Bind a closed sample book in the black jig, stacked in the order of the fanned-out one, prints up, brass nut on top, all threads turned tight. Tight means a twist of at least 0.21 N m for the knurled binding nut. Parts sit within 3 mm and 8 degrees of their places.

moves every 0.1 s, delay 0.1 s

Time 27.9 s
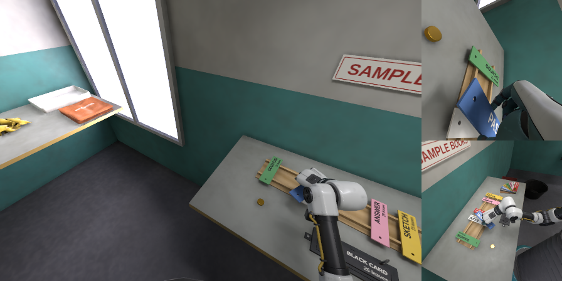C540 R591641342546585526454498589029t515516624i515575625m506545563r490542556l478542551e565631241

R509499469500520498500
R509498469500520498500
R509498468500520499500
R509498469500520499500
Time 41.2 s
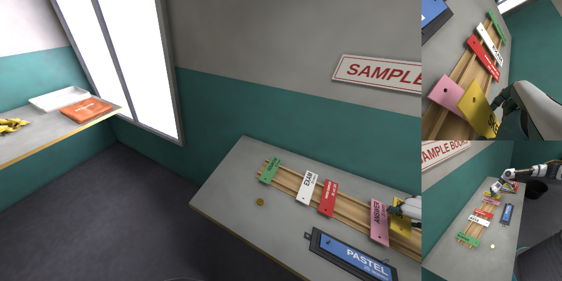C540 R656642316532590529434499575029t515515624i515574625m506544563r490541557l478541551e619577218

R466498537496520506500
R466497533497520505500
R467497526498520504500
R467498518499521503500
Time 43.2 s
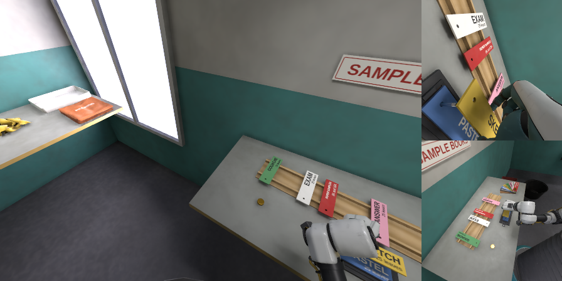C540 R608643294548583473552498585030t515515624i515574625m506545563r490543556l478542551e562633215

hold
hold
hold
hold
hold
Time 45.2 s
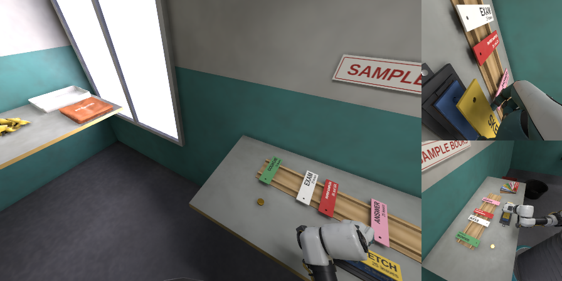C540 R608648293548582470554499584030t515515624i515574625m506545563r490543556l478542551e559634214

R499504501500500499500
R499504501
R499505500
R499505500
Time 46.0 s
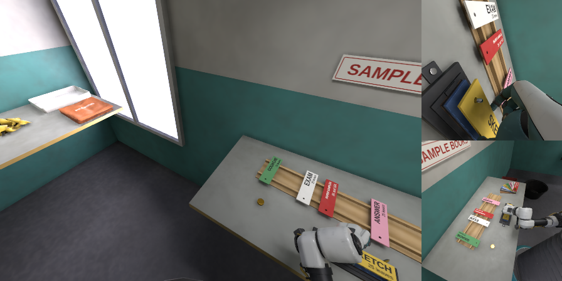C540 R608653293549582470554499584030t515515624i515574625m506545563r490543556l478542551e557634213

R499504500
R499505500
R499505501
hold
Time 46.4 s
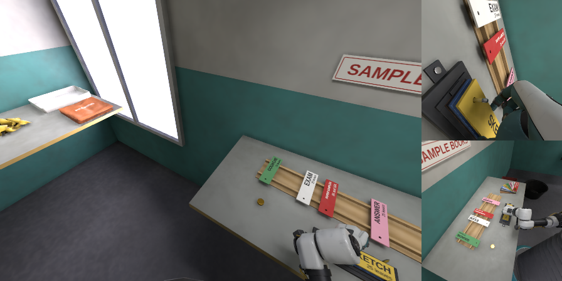C540 R608655293549582470554499584030t515515624i515574625m506545563r490543556l478542551e557634212

hold
hold
Rt500510499i501490498
Rt500501500i500499500
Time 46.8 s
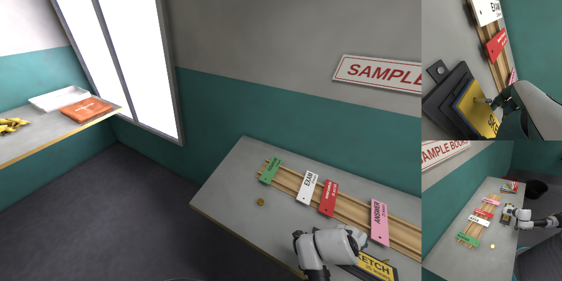C540 R608656293549582470554499584030t515515624i515574625m506545563r490543556l478542551e556634212

Rt500498500i500502500
Rt500496500i500504500
Rt500491500i500511500m500499502r500499502l500499501
Rt500489500i500513500m500499506r500498504l500498503
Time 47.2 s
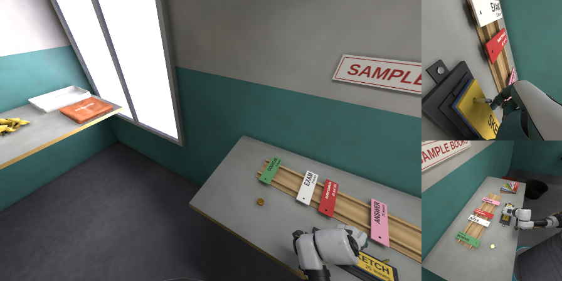C540 R608656293549582470554499584034t515511624i515577625m506545563r490543556l478542551e556634212

Rt500494500i500510500m500498507r500499503l501498506
Rm500499507r500499506l500500504
Rm500500506r500499505l500500502
Rt500501500m500501504r500500504l500500502
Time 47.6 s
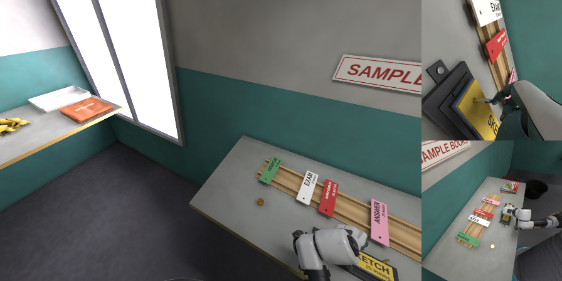C540 R608656293549582470554499584047t515504624i515589625m506543571r490541561l478540556e556634212

R499496500r500500502
R499489500r500500502
R499480501500499500500m500500501l500500502
R499470503
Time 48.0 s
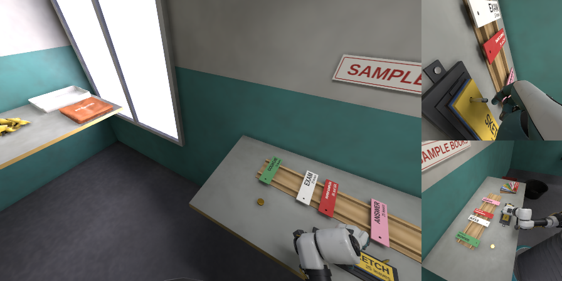C540 R608654293549582470554499584047t515504624i515589625m506543574r490541565l478540557e557634212

R500467510500495500500r500500501
R501471521500489500500l501500501
R502481529500484501500l501499501
R502490534500481501500
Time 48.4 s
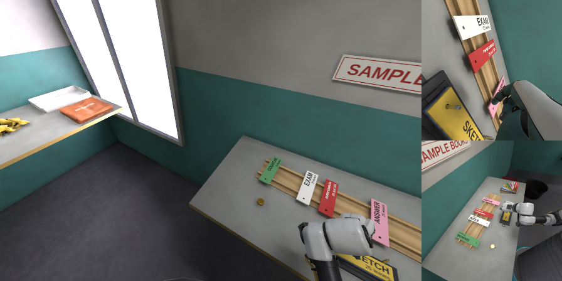C540 R609643298551582475545499589047t515504624i515589625m506543574r490541566l478540559e561634217

R502497535500481500500
R502499535500480500500
R503499535500480501500
R503498535501480501500
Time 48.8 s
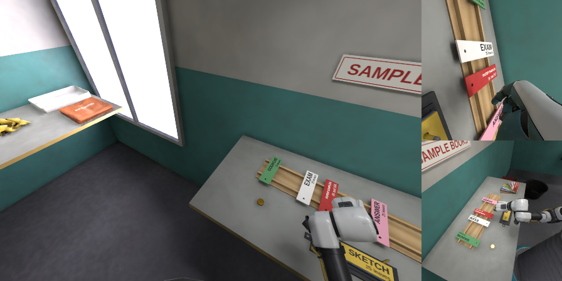C540 R610641312556582489520500598047t515504624i515589625m506543574r490541566l479539560e567633222

R503499535501480501500
R501499535501480501500
R499498536501480501500
R497498536500480501500
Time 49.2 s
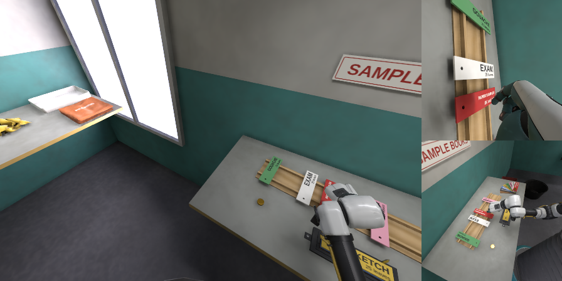C540 R611642327555583505493499600047t515504624i515589625m506543574r490541566l479539560e574630228

R494499536500480501500
R490499536500480501500
R485499536500480501500
R480498537500480501500
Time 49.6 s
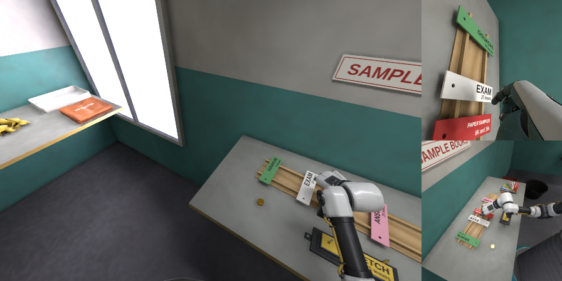C540 R609642342551584519466499594047t515504624i515589625m506543574r490541566l479539560e576628238

R474498538500480501500
R467498537500481501500
R461498536500483501500
R456498533500484501500
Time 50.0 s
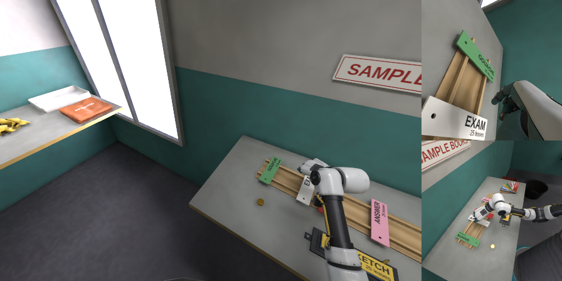C540 R598642357543585531442499582047t515504624i515589625m506543574r490541566l479539560e571626252

R453498530500486501500
R452498529500486501500
R454499527500487501500
R458501525500489501500
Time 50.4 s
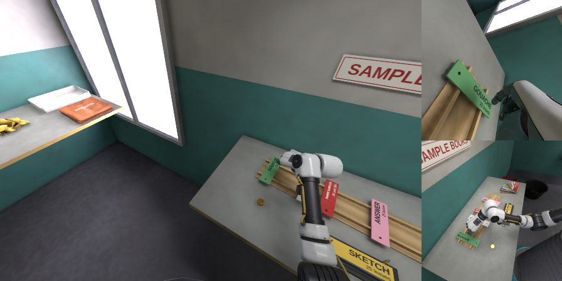C540 R579642370535585539427499569047t515504624i515589625m506543574r490541566l479539560e559624265

R465505519499491501500
R477511512499494500500
R488513506500497500500
hold
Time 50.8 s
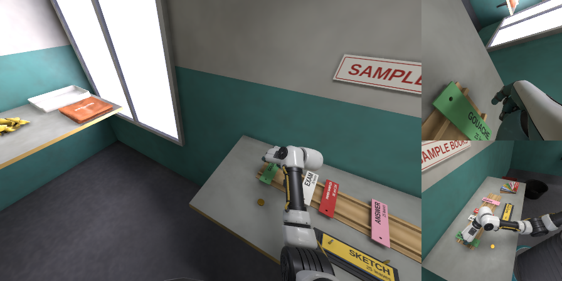C541 R568645377530586541420499560047t515504624i515589625m506543574r490541566l479539560e551621272

hold
hold
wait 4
R499498498
hold
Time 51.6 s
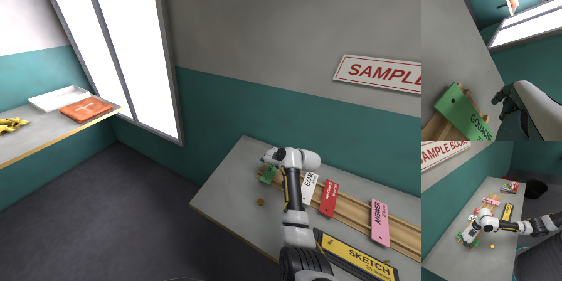C540 R567647378530586542420498560047t515504624i515589625m506543574r490541566l479539560e550621272

hold
hold
R500511500t500505500i499494500
R500522500
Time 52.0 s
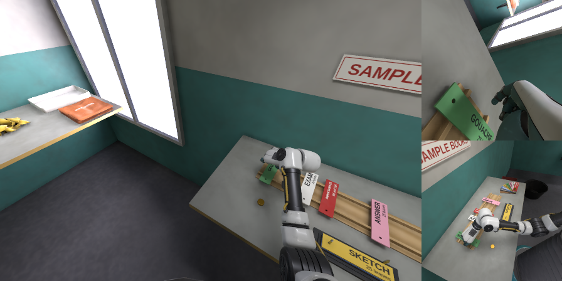C540 R567647378530586542420498560047t515504624i515589625m506543574r490541566l479539560e550621272

R500526500t500505500i500495500
R500520500t500504500i500495500
R499512499t500504500i500495500
Rt500504500i500495500
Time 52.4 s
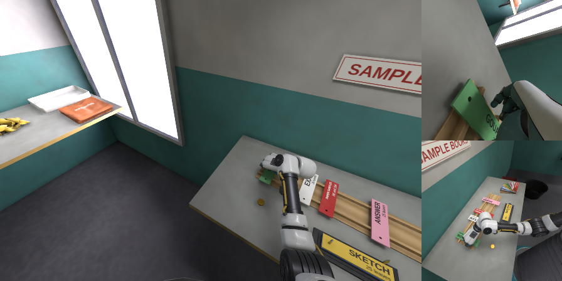C540 R568656378530586542420498560037t515510624i515582625m506543574r490541566l479539560e550621271

Rt500504500i500495500
Rt500504500i500495500
Rt500504500i500495500
Rt500502500i500498500
Rt501508499i501492499m500500498r500500498l500500498
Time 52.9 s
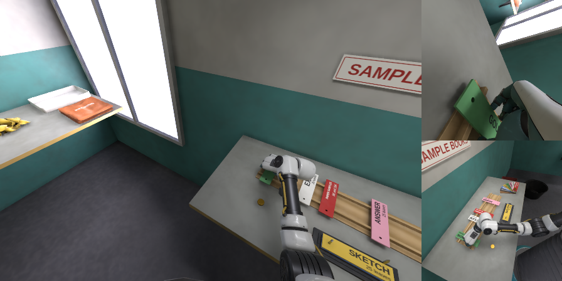C540 R568657378530586542420498560031t514514624i515576626m506543574r490541566l479539560e550622271

Rt502515498i502485497m500500497r500500497
Rt501517497i502483496m500500497l501500497
Rt501518497i502482496m500500497r500500497l501501497
Rm500500497r500500497
Rm500500497l500500498
Rm500500497r499500497l500500498
R499493499
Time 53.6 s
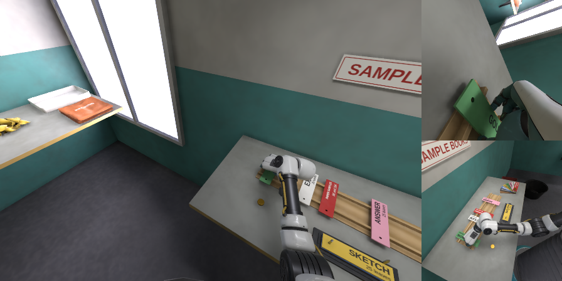C540 R568657378530586542420498560029t515515624i515575625m506543569r491541561l479540555e550622271

R499484499m500500497r500500497l500501498
R501473499
R503463497500501500500i502483497m500500497r500501498l500501498
R512464491500506500500
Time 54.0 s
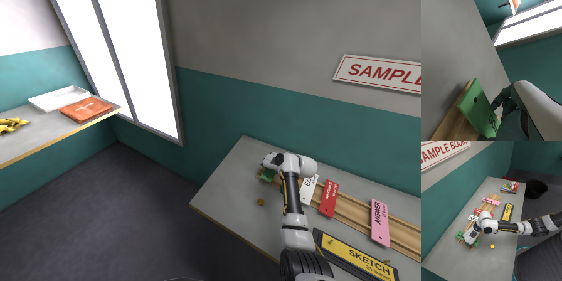C540 R568652378530586542420498560029t515515624i515575625m506544566r490540558l479540553e550621271

R525473483501512500500
R536486476501517499500m500501499r500501499l500501499
R540493473500519499500
R541497473500520499500
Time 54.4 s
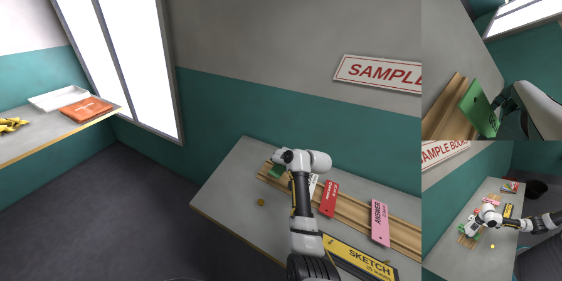C541 R577642372535585538429498570029t515516624i515575625m506544564r490541557l478541552e554623267

R541498473500520499500m500501499r499501499
R538499473501520499500
R535498472501519499500
R532498469500520499500
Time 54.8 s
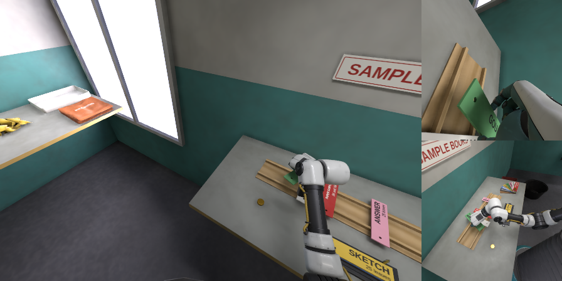C540 R593642361545585527451498587029t515516624i515575625m506545563r490542556l478542551e561626259

R529497467500520498500
R524498465500520498500
R520498464500519499500
R515498462500519499500
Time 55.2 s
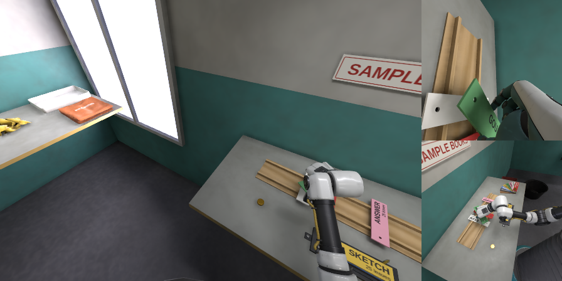C540 R606641348552584514476498597029t515516624i515575625m506545563r489543556l478542551e566629249

R511498460500520499500
R507499458499520499500
R503499456499520499500
R499499454499519499500
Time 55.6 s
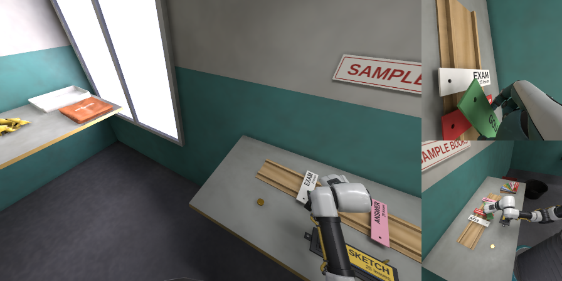C540 R611641332554584500503498600029t515516624i515575625m506545562r489543556l478542551e568631238

R495498453500519499500
R494498451499520499500
R493499451499520499500
R493500453499519499500
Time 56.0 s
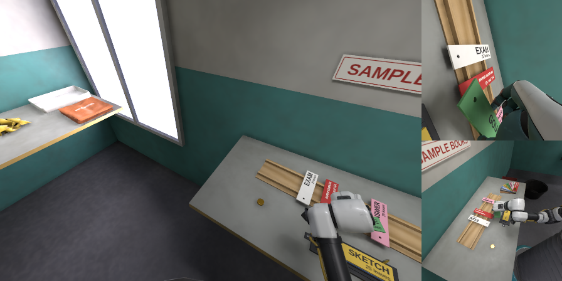C540 R611641313553584486529498596029t515516624i515575625m506545562r489543556l478542551e566633226

R494500458499517499500
R495504467499514499500
R496510478499509500500
R497512488499505500500
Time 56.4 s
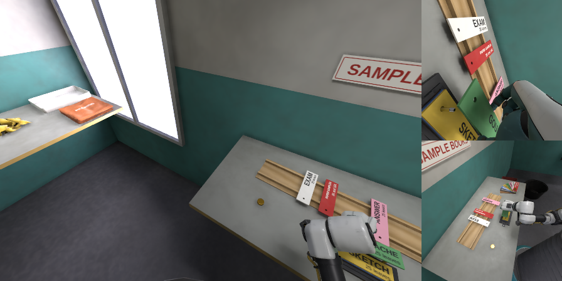C540 R609642296549583473550498586029t515516624i515575625m506545562r489543556l478542551e562634217

R499507495
hold
hold
hold
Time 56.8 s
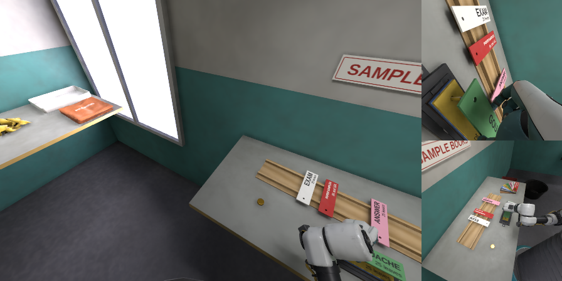C540 R608645292548583471554499584029t515516624i515575625m506545562r489543556l478542551e561634214

hold
hold
R499499502
hold
hold
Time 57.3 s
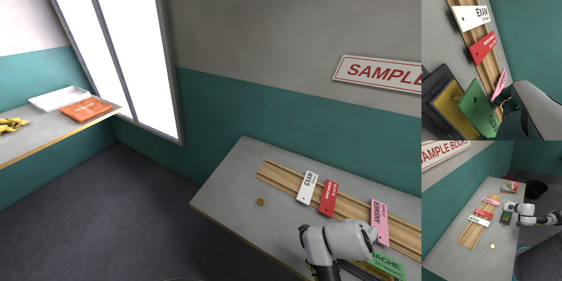C540 R608645293548583470554499584029t515516624i515575625m506545562r489543556l478542551e561634214

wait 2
R498500500
R498502500500501499500
R498503500
R498503501
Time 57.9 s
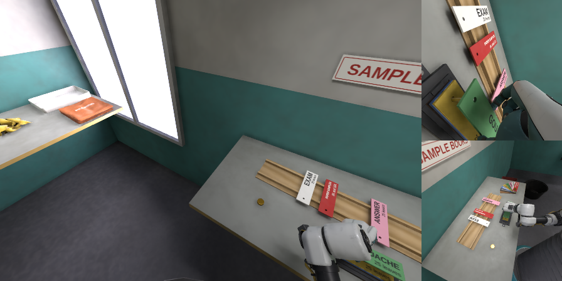C540 R608646293548583470554499584029t515516624i515575625m506545562r489543556l478542551e560634214

R498503501
R498504500
R499505500
R499505500
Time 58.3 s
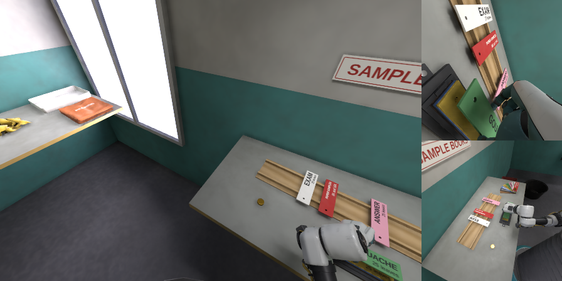C540 R608648293548582470555498584029t515516624i515575625m506545562r489543556l478542551e558634214

R499504500
R499504500
R499504501
R499505501
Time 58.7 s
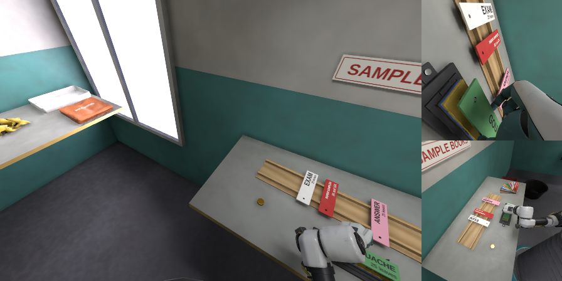C540 R608650293548582470555498584029t515516624i515575625m506545562r489543556l478542551e558634213

R499504501
R499504500
R499504500
R499505500
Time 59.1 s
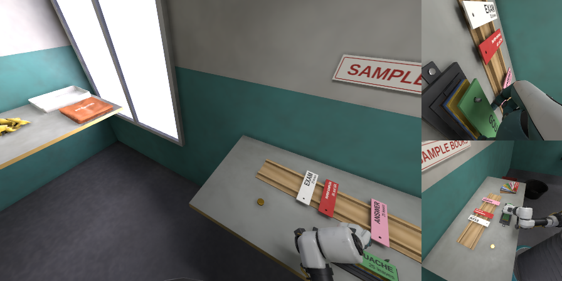C540 R608652293548582470555498584029t515516624i515575625m506545562r489543556l478542551e557634212

R499505501
R499504501
R499502500
hold
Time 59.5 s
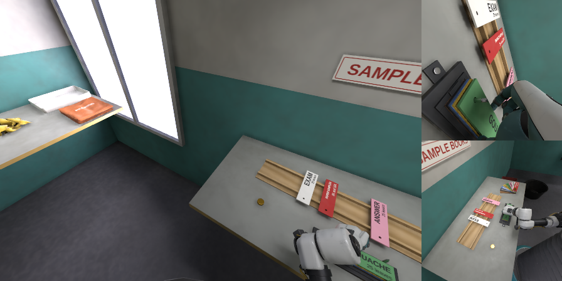C540 R608655293548582470555498584029t515516624i515575625m506545562r489543556l478542551e557634212

R499499500
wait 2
Rt501509499i501491499
Rt500501500i500499500
Rt500498500i500502500
Rt500496500i500504500
Rt500490500i500511500m500499503r500499502l500499501
Rt500489500i500513500m500499506r501497503l501497503
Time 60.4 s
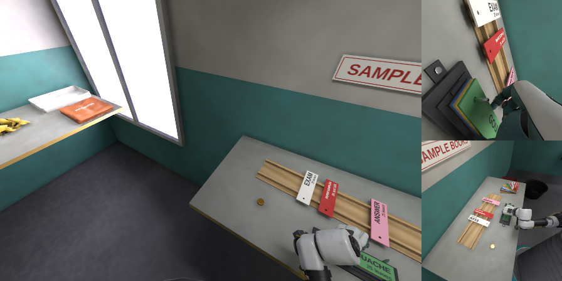C540 R608655293548582470555498584033t515513624i515578625m506545562r489543556l478542551e557634211

Rt500493500i500509500r500498506l500499504
Rt500498500i500503500m500500506r500499504l501499503
Rm500500506r500500503l500501504
Rr500500502l501499504
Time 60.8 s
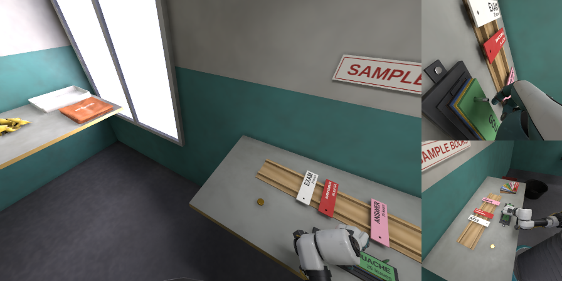C540 R608655293548582470555498584048t515504624i515589626m506544569r490540561l478540555e557634211

R499495501r500500502l501499504
R499488501m500500501r500500502
R499478502500499500500r500500502
R499468503500497500500r500500502
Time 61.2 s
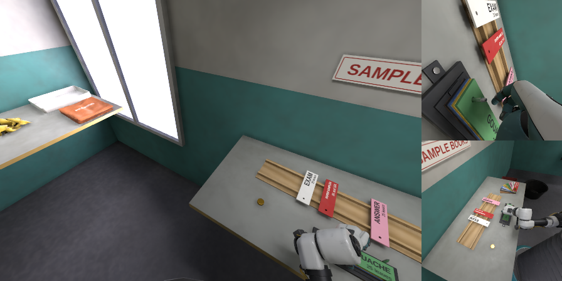C540 R608653293548582470555498584047t515504624i515589626m506544573r490540564l479539559e557634212

R500467507500492500500m500500501
R501476513500487500500
R502487517499483500500
R502494518500481500500
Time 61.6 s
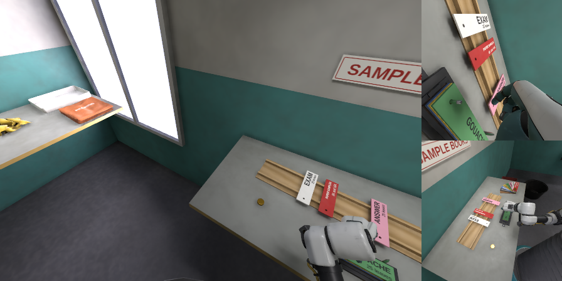C540 R608643295551582475546498589047t515504624i515589626m506544574r490540565l479539559e563633214

R502497519500479500500
R502500518500479501500
R502499519500479501500
R502499518501480501500
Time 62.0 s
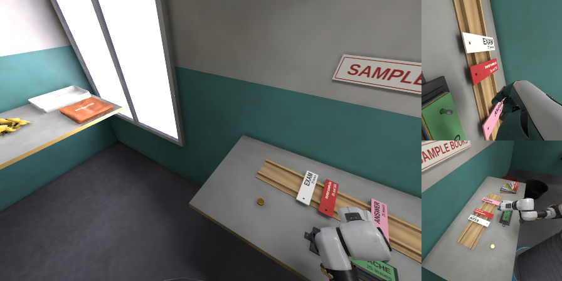C540 R610642303556582489520499598047t515504624i515589626m506544574r490540565l479539559e574629211

R502499518501480501500
R503499518500480501500
R503498519500480501500
R504499518500480501500
